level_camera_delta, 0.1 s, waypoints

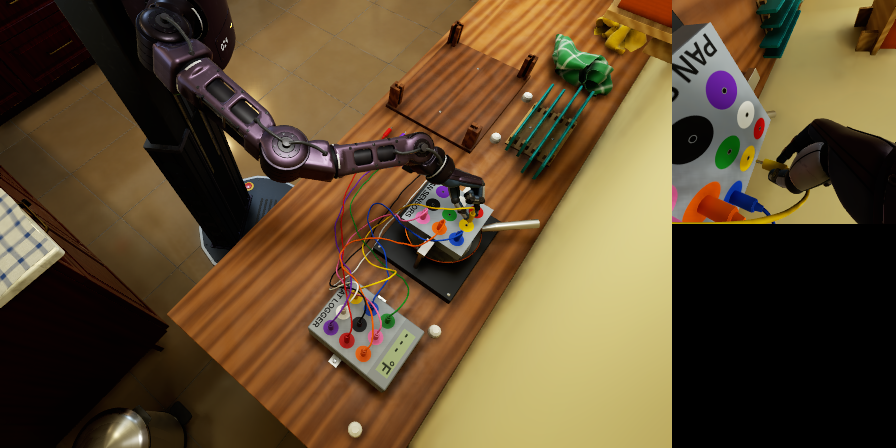R 285 759 418, 28 65 -70, 93 -1 36, 2, tips 14 29 105, 13 50 106, 5 37 55, -8 35 50, -18 34 45. Base. Camera 942, -1 89 46, 100 2 0

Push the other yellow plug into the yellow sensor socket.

R501504500502498505498t500506498i501493497m500500500r500499500l500499501 B500500500
